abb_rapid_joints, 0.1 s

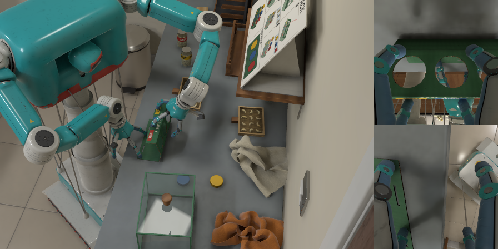R joints 69 21 -89 109 52 -74 -65, 333 10 -3, 20 16 -97, -97 14 -18, 126, tips 0 -75 122, 72 0 123, 0 72 123, -74 0 123. L joints 67 45 -69 91 -72 83 46, 399 136 93, -40 -30 -87, 91 -20 -36, 106, tips 0 60 123, 59 0 123, 0 -60 123, -60 0 123. Torso joints 500. Base. Camera 1282 -580 1419, -47 44 -76, 68 73 0
T_ROB_R: MoveAbsJ [69.2,20.9,-89.2,108.6,51.6,-73.6,-65.5], vmax, fine, tool0;
T_ROB_R: g_MoveTo 126.1;
T_ROB_R: Set_thumb [0.0,-74.9,122.2];
T_ROB_R: Set_index [72.4,0.0,123.3];
T_ROB_R: Set_middle [0.0,72.4,123.3];
T_ROB_R: Set_ring [-74.0,0.0,122.7];
T_ROB_L: MoveAbsJ [66.8,45.2,-69.3,91.1,-71.7,82.8,46.3], vmax, fine, tool0;
T_ROB_L: g_MoveTo 106.1;
T_ROB_L: Set_thumb [0.0,59.6,123.3];
T_ROB_L: Set_index [59.3,0.0,122.9];
T_ROB_L: Set_middle [0.0,-60.0,123.1];
T_ROB_L: Set_ring [-60.2,0.0,123.0];
Set_torso [499.7];
Set_base [0.0,0.0,0.0];

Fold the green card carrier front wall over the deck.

T_ROB_R: MoveAbsJ [69.1,20.3,-89.5,106.8,53.3,-73.5,-66.8], vmax, fine, tool0;
T_ROB_R: Set_thumb [0.0,-72.3,123.5];
T_ROB_R: Set_index [72.3,0.0,123.3];
T_ROB_R: Set_middle [0.0,72.3,123.3];
T_ROB_R: Set_ring [-71.9,0.0,123.7];
T_ROB_L: MoveAbsJ [64.2,43.4,-68.3,86.7,-67.9,83.9,41.5], vmax, fine, tool0;
T_ROB_L: g_MoveTo 105.5;
T_ROB_L: Set_thumb [0.0,59.7,123.3];
T_ROB_L: Set_index [59.6,0.0,122.9];
T_ROB_L: Set_middle [0.0,-59.5,123.2];
T_ROB_L: Set_ring [-59.2,0.0,123.0];
Set_base [0.3,0.0,0.0];
